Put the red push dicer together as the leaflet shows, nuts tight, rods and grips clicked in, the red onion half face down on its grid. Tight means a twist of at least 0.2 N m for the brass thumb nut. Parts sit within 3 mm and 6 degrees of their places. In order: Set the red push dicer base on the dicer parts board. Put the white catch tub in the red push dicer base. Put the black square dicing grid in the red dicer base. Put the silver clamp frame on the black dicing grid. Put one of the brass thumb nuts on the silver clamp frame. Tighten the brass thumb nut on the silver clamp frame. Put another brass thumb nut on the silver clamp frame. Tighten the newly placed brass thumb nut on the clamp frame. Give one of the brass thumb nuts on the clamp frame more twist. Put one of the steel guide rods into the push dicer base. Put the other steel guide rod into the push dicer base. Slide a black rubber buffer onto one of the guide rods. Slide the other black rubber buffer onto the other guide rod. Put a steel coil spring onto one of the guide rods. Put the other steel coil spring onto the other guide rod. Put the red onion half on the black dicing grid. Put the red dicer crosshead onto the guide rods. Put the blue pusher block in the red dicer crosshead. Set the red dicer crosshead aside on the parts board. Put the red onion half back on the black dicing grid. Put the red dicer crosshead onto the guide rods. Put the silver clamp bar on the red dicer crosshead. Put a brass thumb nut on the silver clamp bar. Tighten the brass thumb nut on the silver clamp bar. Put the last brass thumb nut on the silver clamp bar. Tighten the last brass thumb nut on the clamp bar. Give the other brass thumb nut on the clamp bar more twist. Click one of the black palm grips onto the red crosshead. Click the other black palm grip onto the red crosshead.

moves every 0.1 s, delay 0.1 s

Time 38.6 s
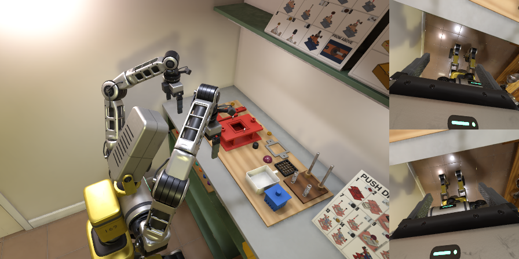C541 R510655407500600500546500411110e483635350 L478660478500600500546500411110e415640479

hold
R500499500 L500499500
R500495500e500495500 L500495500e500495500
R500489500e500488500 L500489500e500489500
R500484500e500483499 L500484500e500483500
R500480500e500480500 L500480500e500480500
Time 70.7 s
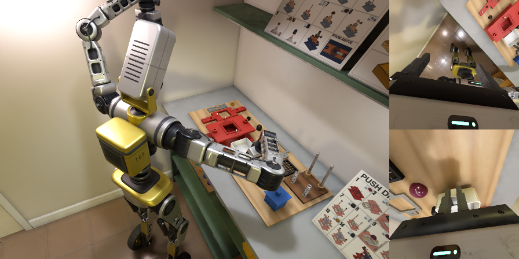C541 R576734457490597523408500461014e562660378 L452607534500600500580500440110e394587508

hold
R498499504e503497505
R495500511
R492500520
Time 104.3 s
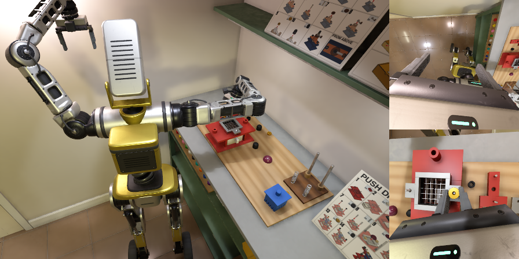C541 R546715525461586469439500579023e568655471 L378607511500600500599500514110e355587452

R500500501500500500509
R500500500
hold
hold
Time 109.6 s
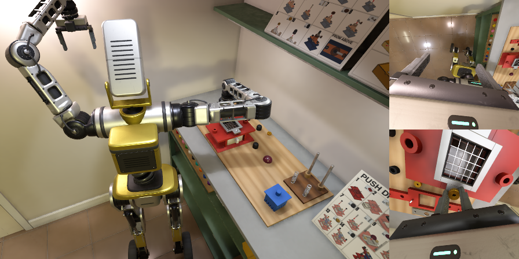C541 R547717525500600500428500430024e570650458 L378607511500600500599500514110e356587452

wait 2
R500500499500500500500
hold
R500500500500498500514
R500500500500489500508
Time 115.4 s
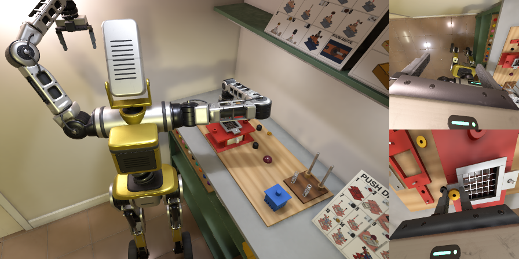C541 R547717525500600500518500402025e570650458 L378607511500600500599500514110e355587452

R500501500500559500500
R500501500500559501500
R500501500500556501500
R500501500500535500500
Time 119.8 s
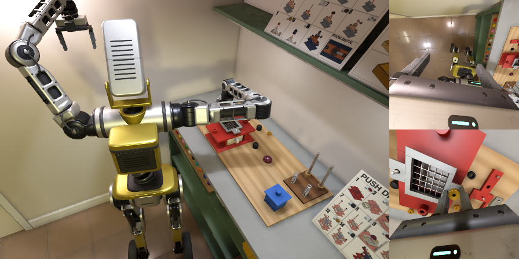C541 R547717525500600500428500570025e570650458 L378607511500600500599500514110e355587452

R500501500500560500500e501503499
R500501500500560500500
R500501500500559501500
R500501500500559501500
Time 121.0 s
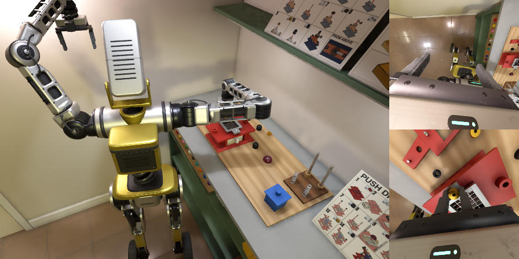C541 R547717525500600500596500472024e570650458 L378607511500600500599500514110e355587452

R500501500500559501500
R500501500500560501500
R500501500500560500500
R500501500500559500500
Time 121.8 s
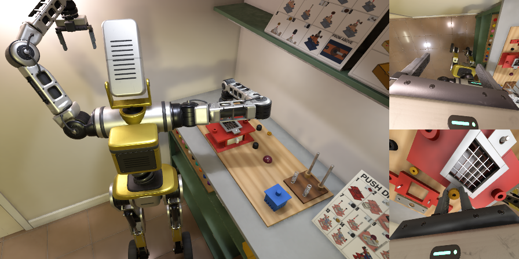C541 R547717525500600500454500411024e570649458 L378607511500600500599500514110e355587452

R500501500500535500500
R500501500500513500500
hold
hold
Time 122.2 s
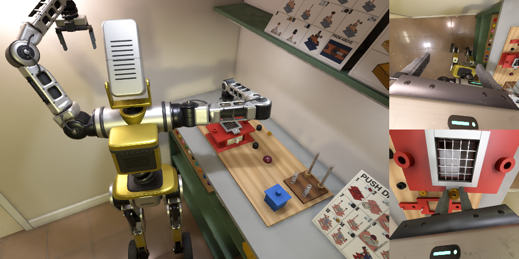C541 R547717525500600500421500438024e570650458 L378607511500600500599500514110e356587452

R500501500500500500514
R500501500500500500508
hold
hold
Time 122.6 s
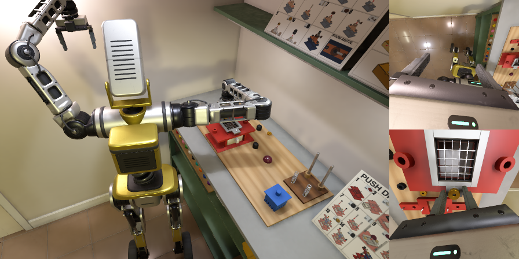C541 R547717525500600500421500438032e570650458 L378607511500600500599500514110e356587452

hold
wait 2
R500490500500499500508
R502482502
R509485511500500500500
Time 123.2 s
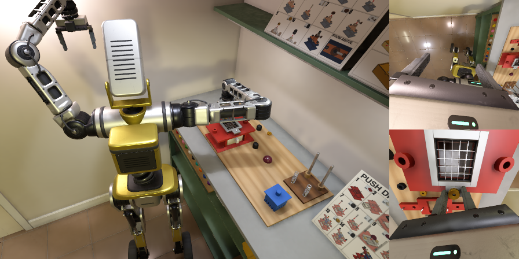C541 R547714525500600500422500438040e570650457 L378607511500600500599500514110e356587452

R517495521
R525503532
R530510539
R533518541
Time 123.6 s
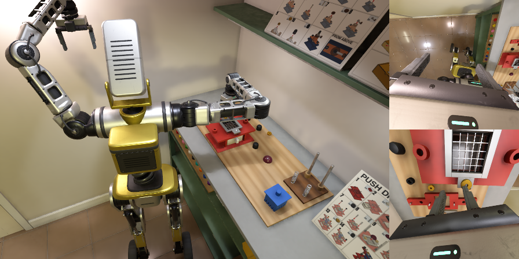C541 R555713536499600500421499438040e569654467 L378607511500600500599500514110e356587452

R532526540
R523535529
R514540518
R507535508
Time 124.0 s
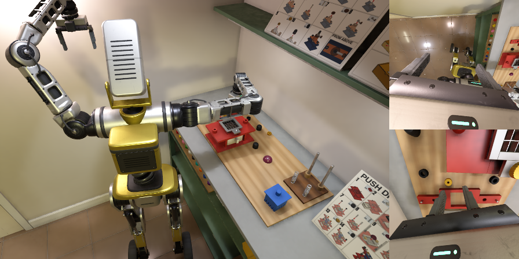C541 R567725550499600499421499438040e565660480 L378607511500600500599500514110e355587452

R503525502
R501513500
R500505500
hold
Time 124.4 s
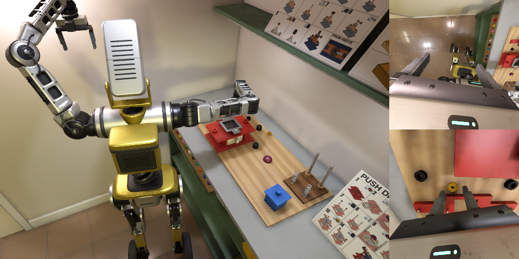C541 R568734551500600500421500438040e565662481 L378607511500600500599500514110e355587452

hold
R502501500
R503502501
R502505501
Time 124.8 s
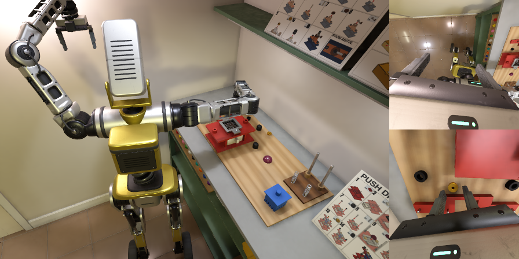C541 R568735551500600500421500438040e564662481 L378607511500600500599500514110e356587452

R501508500
R500511499
R500512500
R500512500
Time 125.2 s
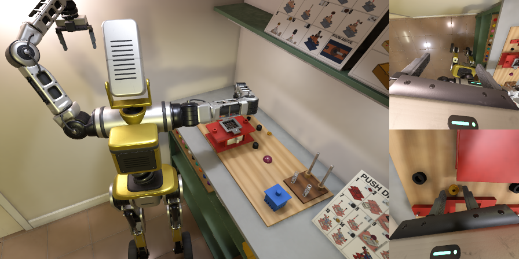C541 R569739551500600500421500438040e564664482 L378607511500600500599500514110e356587452

R500510500
R500507500500501500500
R500505500
hold
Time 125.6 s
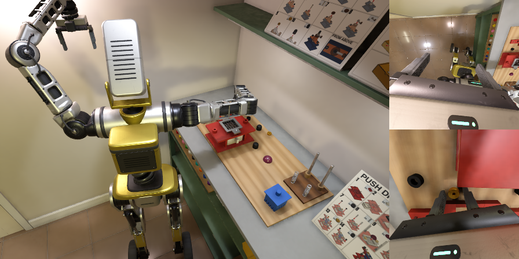C541 R569743551500600500421500439040e563665483 L378607511500600500599500514110e356587452

hold
hold
R500500500500500500460
hold
hold
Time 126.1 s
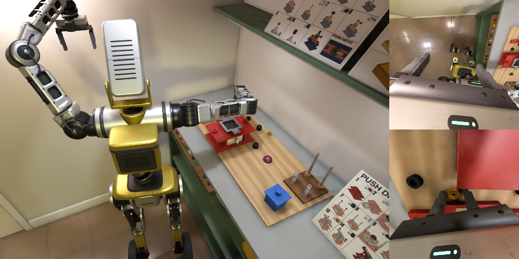C541 R569743551500600500421500439025e563665483 L378607511500600500599500514110e356587452

hold
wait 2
R495488500500498500500
R489475499500494500500
R481469497500482500500
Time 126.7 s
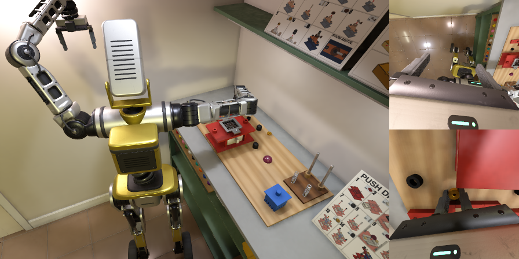C541 R567740551500600500422500437024e564663482 L378607511500600500599500514110e356587452

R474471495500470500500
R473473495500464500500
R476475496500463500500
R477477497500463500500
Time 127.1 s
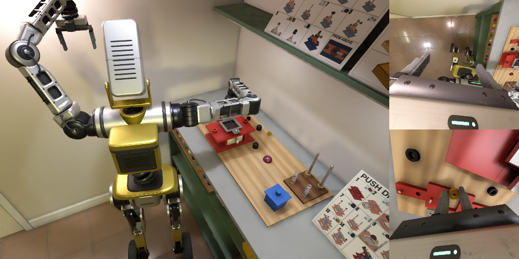C541 R557727549500600500457500410024e566660478 L378607511500600500599500514110e356587452

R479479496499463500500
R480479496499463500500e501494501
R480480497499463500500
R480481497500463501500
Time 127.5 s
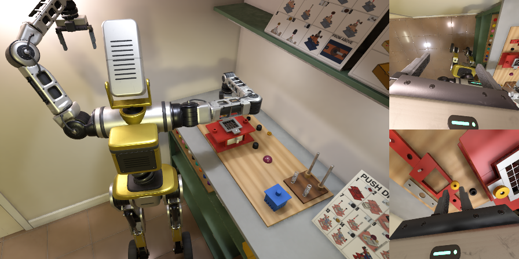C541 R548718548500600500512500401001e566658478 L378607511500600500599500514110e356587452

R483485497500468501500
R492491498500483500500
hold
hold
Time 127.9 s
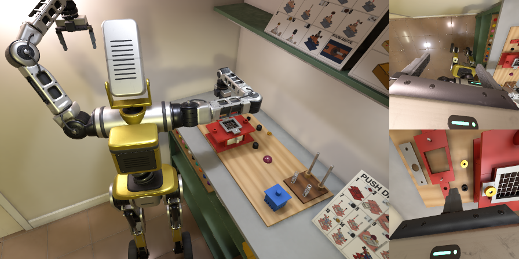C541 R542712547500600500546500411000e566657478 L378607511500600500599500514110e355587452

R500500500500500500500 B500500499
B500500491
B500500478
B500500463
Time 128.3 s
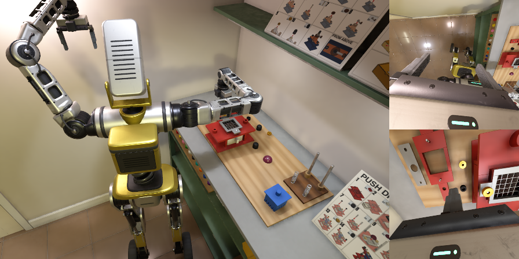C541 R545712544500600500544500410000e567657475 L380607513500600500599500511110e356587455

R502501499 B500500450
L501500501 B500500440
R501500499 B500500433
L501500500 B500500428
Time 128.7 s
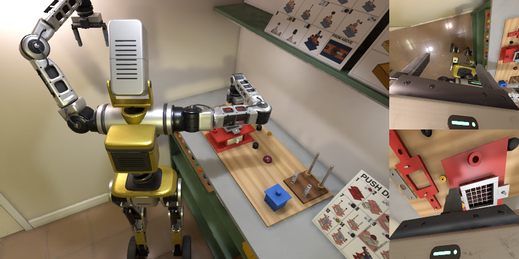C541 R563712524500600500528500404000e573657452 L395607523500600500600500494110e361587470

B500500427
B500500429
B500500435
B500500443
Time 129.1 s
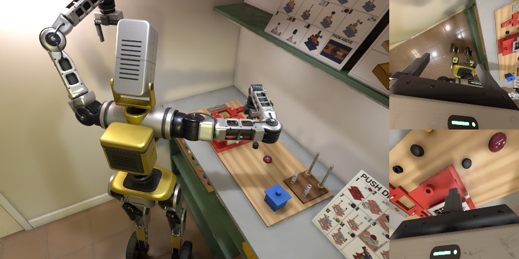C541 R580712496500600500507500400000e574657424 L415607531500600500596500473110e371587486

B500500454
B500500467
R499500501 L499500500 B500500481
hold
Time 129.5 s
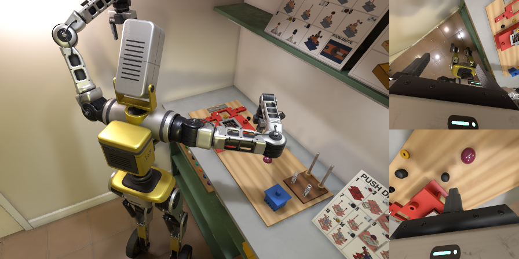C541 R586712481500600500496500400000e572657410 L426607533500600500593500463110e377587493

R499500502
L499500500
hold
hold
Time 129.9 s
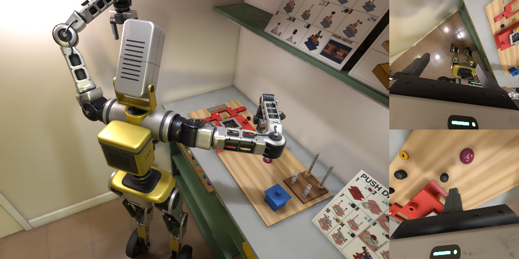C541 R585712482500600500496500400000e572657411 L426607533500600500593500463110e376587493

R495499511500495500540
R488498523500488500500
R483497534500480500500
R480496540500474500500
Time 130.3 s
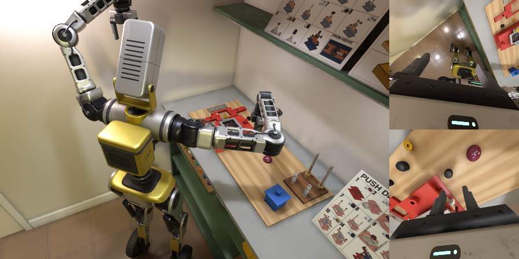C541 R581712491500600500513500401040e573659419 L426607533500600500593500463110e376587493

R478496543500470500500
R479496543500467500500
R479496541500466500500
R480496539500466500500
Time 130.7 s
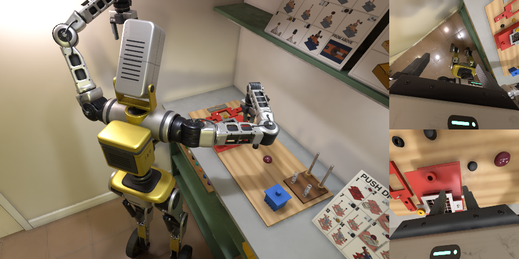C541 R572710509500600500557500418040e572662437 L426607533500600500593500463110e376587493

R481496538500466500500e491497537
R481497538500466500500
R481496538501466500500
R481498538501466500500
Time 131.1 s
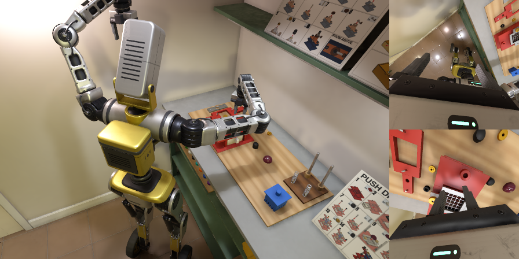C541 R564708525499600500590500457040e567661454 L426607533500600500593500463110e376587493

R482503537501467499500
R482512535500468499500
R487527526500468500500
R493539515500469500500
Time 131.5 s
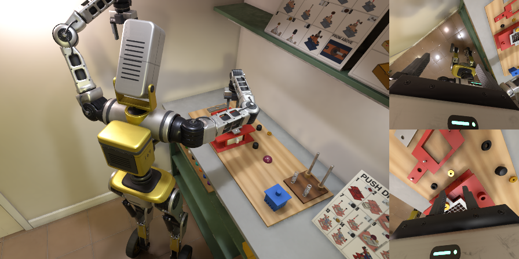C541 R556714540500600500600500504040e558663468 L425607533500600500593500463110e376587493

R497545505501473500500
R499542501501477500500
R501533500501485500500
R500524500500493500500
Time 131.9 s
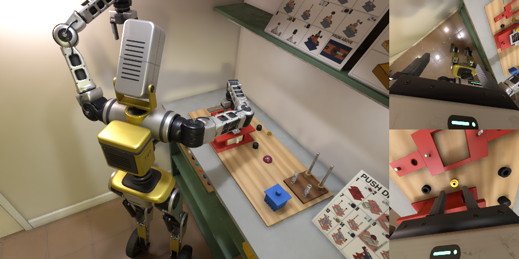C541 R556731541500600500593500537040e556671469 L426607533500600500593500463110e376587493

R500513500
hold
hold
hold
R500504499e501499498
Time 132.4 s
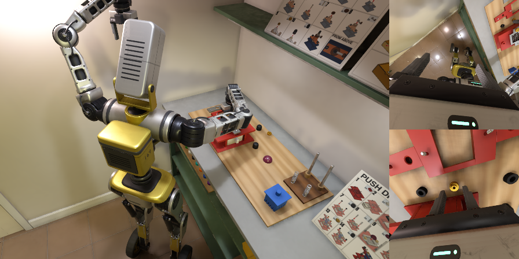C541 R556734541500600500592500539040e555672470 L426607533500600500593500463110e376587493

R500510498501500499500e502500498
R500513498
R500513499
R500511500
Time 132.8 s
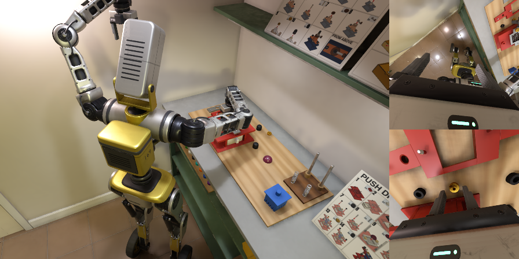C541 R556739541501600501592499539040e555673469 L426607533500600500593500463110e376587493

R500510500
R500508500
R500505500
hold
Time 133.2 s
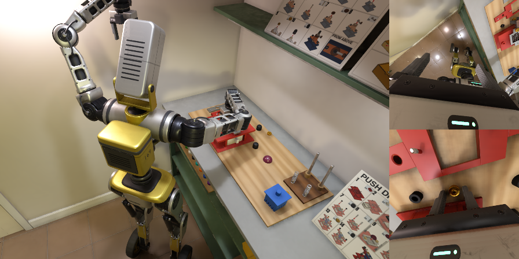C541 R556742541501600500592499539040e554675469 L426607533500600500593500463110e376587493

hold
hold
R501488500
R500473500
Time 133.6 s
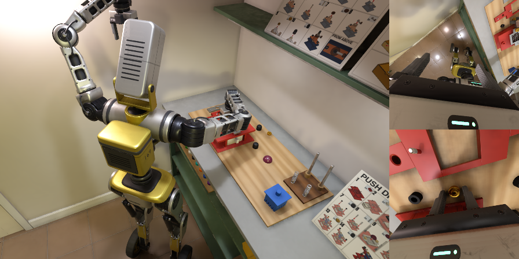C541 R556741541501600500592499539040e555674469 L426607533500600500593500463110e376587493

R500459501501504501500
R500453500502510501500
R505454498503513501500
R512460495503514501500
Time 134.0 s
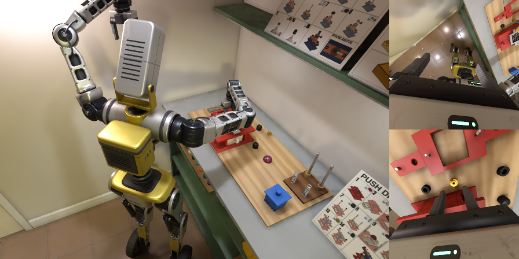C541 R557722540500600504596499527040e559667466 L426607533500600500593500463110e376587493

R527473489504517502500
R541486483505521501500e517492474
R551498480506524500500e516497470
R555505478506525500500e514499470
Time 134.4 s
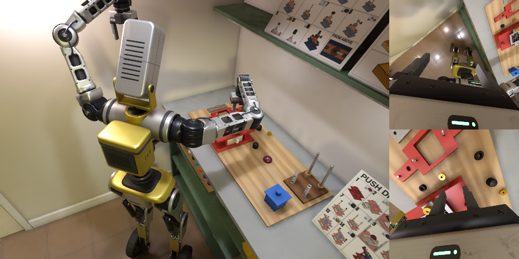C541 R573715534501599511600499497040e565664456 L426607533500600500593500463110e376587493

R556512477506526500500
R556515477506526499500
R556517477506524498500
R554519478506522497500
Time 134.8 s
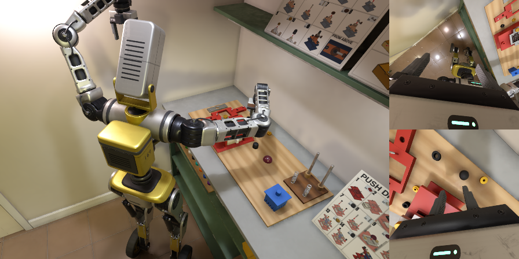C541 R597721524508598518592500460040e569665446 L426607533500600500593500463110e376587493

R547522480505519497500
R538523484503515498500
R524522490502509498500
R511520496501504499500
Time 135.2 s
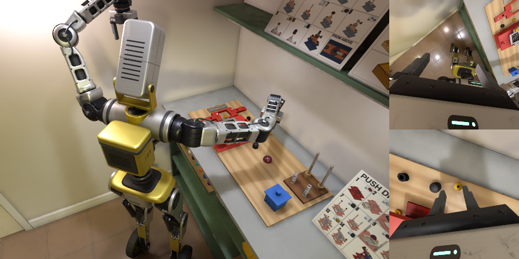C541 R613730517515597521581500441040e569669443 L426607533500600500593500463110e376587493

R503512499
R500504500
hold
R500500500
R500501500
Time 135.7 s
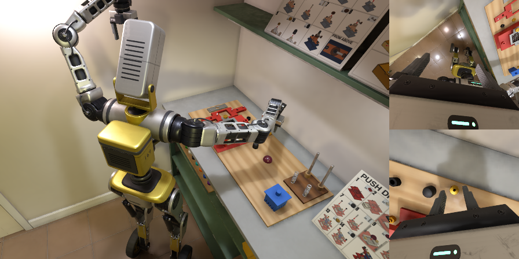C541 R614733517516596521580500440040e569670444 L426607533500600500593500463110e376587493

R499505501
R499510501
R500513501
R500514500
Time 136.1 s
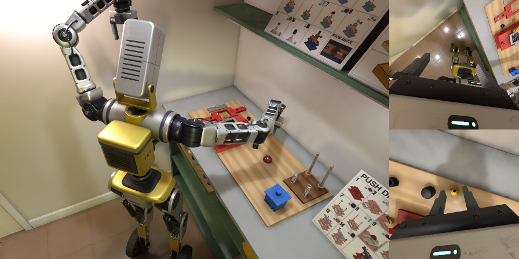C541 R614737517516597521580500440040e568672445 L426607533500600500593500463110e376587493

R500513500
R500510500
R500508500
R500506500
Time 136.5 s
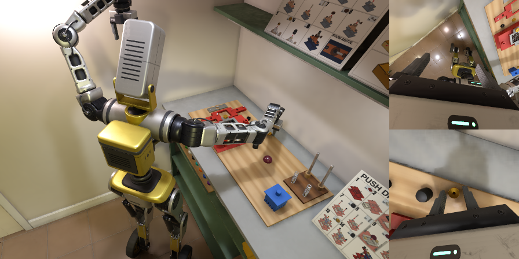C541 R614742517516597521580500440040e567674446 L426607533500600500593500463110e376587493

hold
R500500500
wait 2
R500500500499500500460
hold
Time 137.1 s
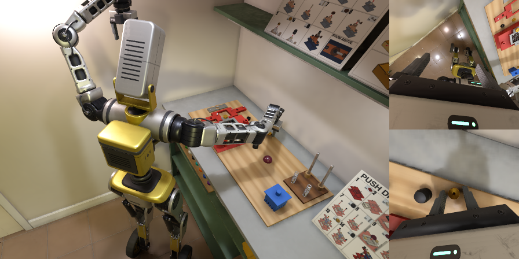C541 R614742517516597521580500440040e567674446 L426607533500600500593500463110e376587493

hold
hold
R500498500
R500486500500499500500
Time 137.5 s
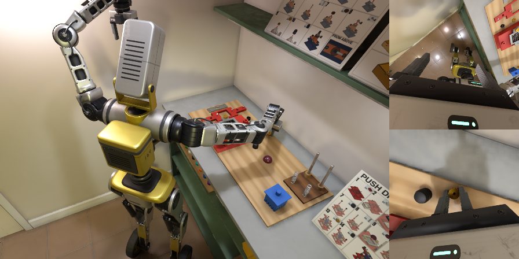C541 R614742517515597520580500440024e567674447 L426607533500600500593500463110e376587493

R500473500500495500500e505487492
R497464500500482500500e506483488
R493463499500469500500e506485488
R485468497500464500500e506488485
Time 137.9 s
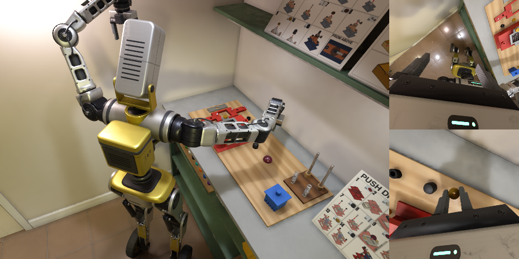C541 R612728517510597524593499462024e570668442 L426607533500600500593500463110e376587493

R477476494500463500500e506491483
R473483492500463500500e505494484
R473487491500463501500e503495486
R472490491500462501500
